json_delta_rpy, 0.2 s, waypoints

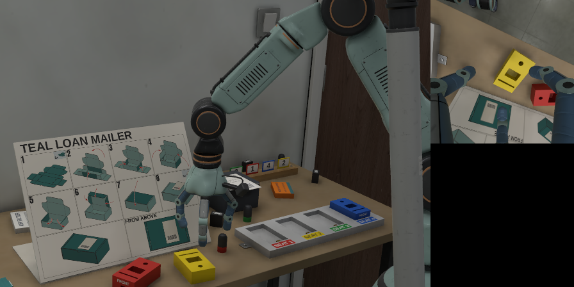R 344 254 97, 0 -2 -100, 34 94 -1, 93, tips 0 -55 147, 48 28 146, -47 27 146. Base. Camera -534 1214 702, 64 -71 -30, -73 -68 5

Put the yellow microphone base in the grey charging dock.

{"arm": {"position": {"x": 5.4, "y": 37.7, "z": -28.6}, "rotation": {"roll": 0.6, "pitch": 0.1, "yaw": -0.3}, "thumb": {"thumb_x": 0.0, "thumb_y": 0.0, "thumb_z": -0.7}, "index": {"index_x": -0.6, "index_y": -0.4, "index_z": -0.3}, "middle": {"middle_x": -0.3, "middle_y": 0.3, "middle_z": -0.3}}}
